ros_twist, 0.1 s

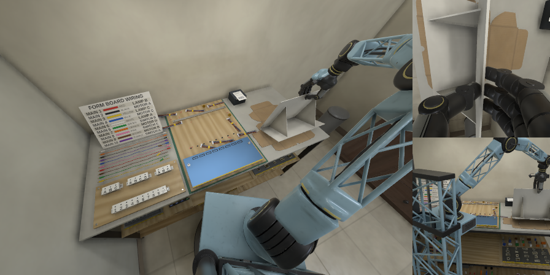R 803 -328 290, 21 12 -97, 85 47 24, 0, tips 0 -11 174, 30 9 177, 0 10 177, -30 10 177. Base. Head 7 54. Camera 14 211 827, 59 7 -81, 12 -99 0

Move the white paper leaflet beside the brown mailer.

twist: {linear: {x: -0.086, y: -0.051, z: -0.029}, angular: {x: 0.11, y: -0.11, z: 0.01}}
gripper: {position: 0.000}
thumb: {thumb_x: 0.000, thumb_y: 0.000, thumb_z: 0.000}
index: {index_x: 0.000, index_y: 0.000, index_z: 0.000}
middle: {middle_x: 0.000, middle_y: 0.000, middle_z: 0.000}
ring: {ring_x: 0.000, ring_y: 0.000, ring_z: 0.000}
cmd_vel: {linear: {x: 0.000, y: 0.000}, angular: {z: 0.00}}
head: {pan: 0.00, tilt: 0.00}
